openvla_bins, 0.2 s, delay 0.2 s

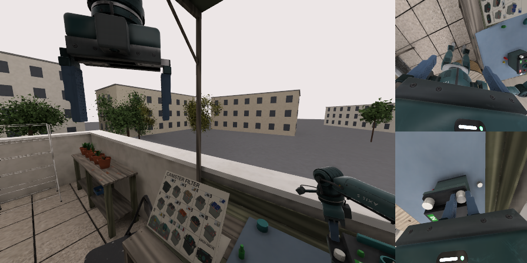R 483 363 467, 14 99 4, 62 -12 78, 22. L -113 -28 208, 0 99 14, 96 -4 29, 110. Base. Camera 607, 0 -99 -14

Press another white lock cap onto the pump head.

128 127 128 129 128 128 76 128 128 128 128 128 128 255 128 128 128
